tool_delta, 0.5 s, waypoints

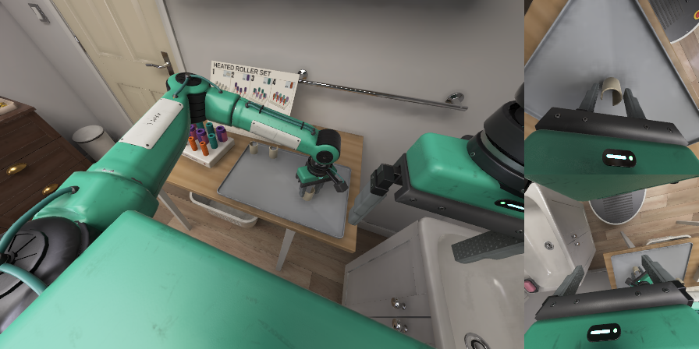R 178 211 81, -1 100 1, -92 -1 38, 110. L 166 515 344, 0 100 0, -96 0 -27, 47. Camera 558, 0 77 63, 100 0 0

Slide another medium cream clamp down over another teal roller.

R500500500 L500500500500500500485
